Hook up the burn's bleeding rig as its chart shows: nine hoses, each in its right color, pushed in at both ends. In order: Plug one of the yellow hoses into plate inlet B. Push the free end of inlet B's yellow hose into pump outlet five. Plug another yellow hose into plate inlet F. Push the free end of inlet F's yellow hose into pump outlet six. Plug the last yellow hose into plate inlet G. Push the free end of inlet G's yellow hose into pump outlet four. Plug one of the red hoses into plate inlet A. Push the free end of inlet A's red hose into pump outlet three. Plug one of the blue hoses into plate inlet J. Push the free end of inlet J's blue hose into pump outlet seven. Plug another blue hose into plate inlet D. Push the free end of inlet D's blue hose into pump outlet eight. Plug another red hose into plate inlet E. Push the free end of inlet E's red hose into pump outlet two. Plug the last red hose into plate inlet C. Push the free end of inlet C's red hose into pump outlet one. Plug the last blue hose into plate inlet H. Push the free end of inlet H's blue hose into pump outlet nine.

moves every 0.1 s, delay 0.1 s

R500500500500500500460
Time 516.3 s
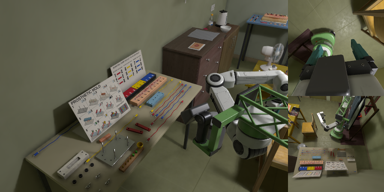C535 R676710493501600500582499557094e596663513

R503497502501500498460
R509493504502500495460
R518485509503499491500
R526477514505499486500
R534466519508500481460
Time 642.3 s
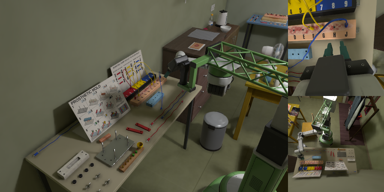C535 R546749681457589516548507587026e647699630

R493488450488527485500e475472510
R493491451486525485500e470475510
R492494451484524486500e468483509
R491500451481522488500
R491505452478521490500
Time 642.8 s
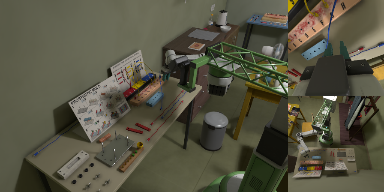C535 R544744658487599509582506557026e634686635

R491513453475519492500e480510504
R491516453473518494500
R491518454472517495500
R491518455472517496500
R492520457473517496500
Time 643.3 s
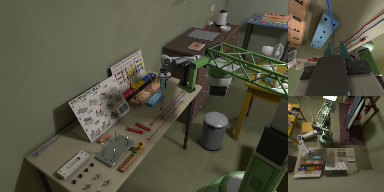C535 R539749632500595468598507520026e624693637

R493518461475515497500e502533494
R494515467479513497500e502527494
R495512474483510498500
R496509482488507499500
R498505489492505499500
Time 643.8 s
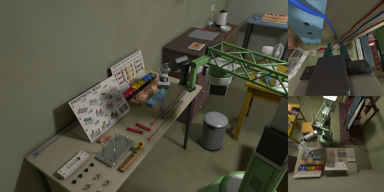C535 R535759610490569429599502488026e625709634

R499503494
R500501498
hold
hold
R499502495499500500496
R499505489
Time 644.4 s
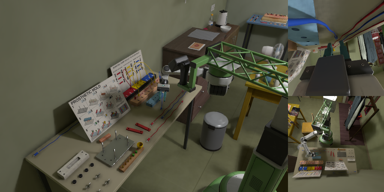C535 R534760607487564424599500484026e625713633

R498510482498501500500
R497513478498502501500
R497515479498501501500
R498514485
R499511492
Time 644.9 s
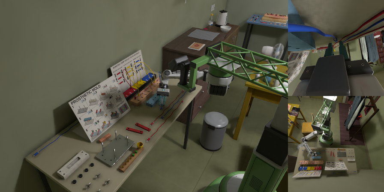C535 R533765599486562423598500482022e626719631

R500507497
R500503499
hold
R500500500500501500478
hold
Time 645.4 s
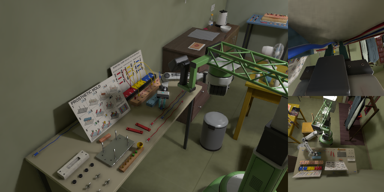C535 R533769596486561422598500482022e626721630

hold
hold
hold
hold
hold
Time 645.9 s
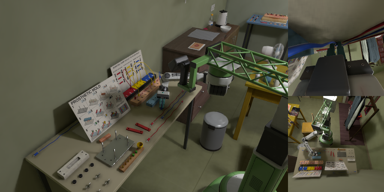C535 R533769596485561422598500481012e626721630

hold
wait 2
R499497500
R499492500502499500500
R498487502507498500500
R496483504513498499500e495472510
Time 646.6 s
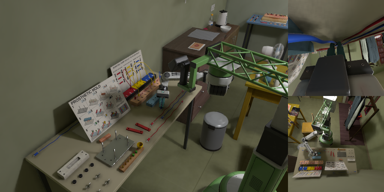C535 R533768596486562423598500482011e626720630

R494480506519498499500e492462512
R493477507524497499500
R491477508529496498500
R489477508532495498500
R489478507533495498500
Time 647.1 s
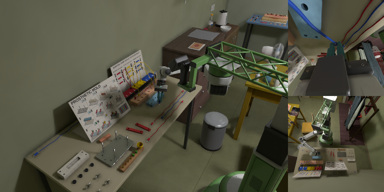C535 R529757599491587452599503488011e620699636

R490479507533495498500
R490481507534495498500
R490481508533495499500
R492482512531493500500e468463491
R495484519529491500500e475468490
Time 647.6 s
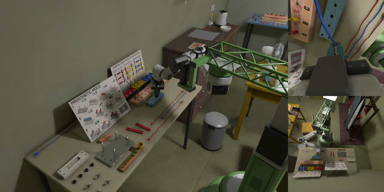C535 R523745604496598517600503502011e601675636

R500485530526488501500
R504486540523484503500
R508489550518481503500e537490503
R509492557514479503500e552493503
R509495563510479503500e559498501
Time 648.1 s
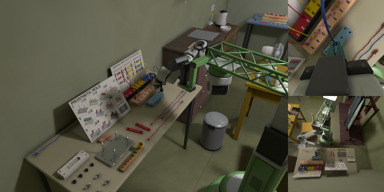C535 R524739622484584552596501527011e603663634

R507498564507479502500e558503499
R503501564504480501500e547505497
R499504563502483501500e532505497
R492506559501486501500e515508500
R485508555500489501500e497510503
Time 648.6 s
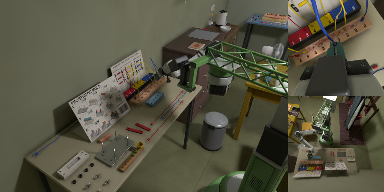C535 R526739659461577550578499562011e629663633

R476511549500493501500e481510505
R469513544500496501500
R466514539
R466515535
R468516530e460517503
